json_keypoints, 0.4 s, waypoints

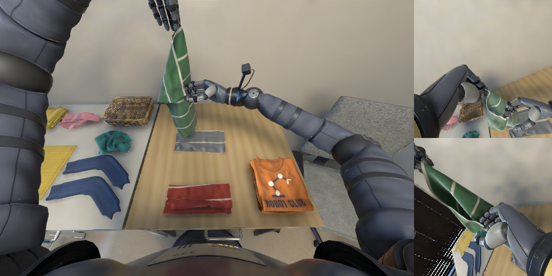R 557 66 1101, -35 93 -10, 94 35 0, 37, tips 15 21 124, 21 72 125, 4 73 125, -12 73 121, -28 75 109. L 600 81 1292, 19 -12 -97, -98 -10 -18, 0, tips 14 -42 125, 17 -52 126, 3 -48 124, -13 -47 122, -27 -49 110. Base. Head 0 52. Camera 125 0 1407, 61 0 -79, 0 -100 0
{"right": {"points": [599.4, -45.2, 1113.7, 530.5, 56.3, 1101.3, 583.6, 76.4, 1101.1], "thumb": [15.0, 20.8, 124.3], "index": [21.0, 72.4, 124.9], "middle": [3.7, 72.9, 125.2], "ring": [-12.4, 72.6, 121.3], "little": [-27.6, 75.0, 108.8]}, "left": {"points": [577.0, 95.6, 1409.0, 589.9, 79.9, 1290.3, 609.5, 81.9, 1293.8], "thumb": [14.1, -42.5, 124.6], "index": [17.2, -51.9, 125.8], "middle": [3.4, -47.8, 124.4], "ring": [-12.6, -47.3, 122.1], "little": [-27.1, -49.0, 109.6]}, "base": [0.0, 0.0, 0.000], "head": [0.001, 0.909]}

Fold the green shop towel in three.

{"right": {"points": [599.1, -45.3, 1113.8, 530.4, 56.3, 1101.3, 583.7, 76.4, 1101.2], "thumb": [14.9, 20.9, 124.3], "index": [20.9, 72.4, 124.9], "middle": [3.7, 73.0, 125.2], "ring": [-12.4, 72.7, 121.2]}, "left": {"points": [577.1, 95.5, 1409.0, 590.1, 79.8, 1290.3, 609.6, 81.8, 1293.9], "thumb": [17.7, -64.5, 115.2], "index": [19.2, -36.9, 120.0], "middle": [4.6, -43.8, 122.1], "ring": [-12.6, -47.2, 122.1], "little": [-27.0, -49.0, 109.6]}, "base": [0.2, 0.0, 0.000], "head": [-0.001, 0.908]}
